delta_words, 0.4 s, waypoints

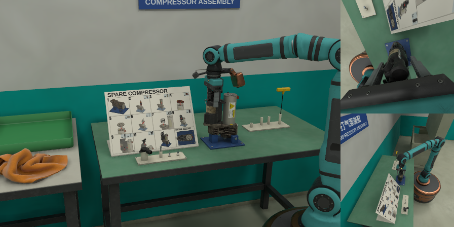R 200 490 1604, 0 100 0, -28 0 96, 71. Camera 1444, 0 32 95, 100 0 0

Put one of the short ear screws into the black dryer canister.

R left 4 up 89 near 4 tipleft 1
